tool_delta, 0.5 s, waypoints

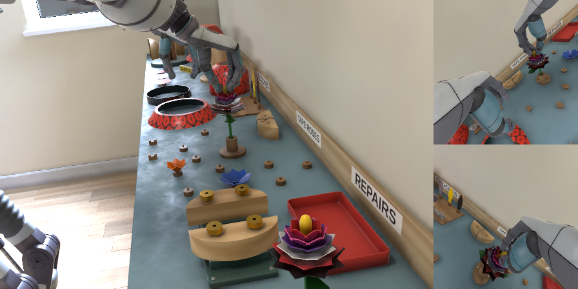R -13 301 1082, 6 100 1, 96 -6 28, 9, tips 22 43 153, 33 74 155, 9 70 155. L -138 308 1287, 0 100 0, -99 0 10, 47, tips 21 -24 153, 34 -92 155, 9 -92 155. Base. Camera 503, -4 40 92, 99 10 0

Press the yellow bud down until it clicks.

R500500500500500500495t500502499i500499499m500498500 L500500501t500500500 B500500500
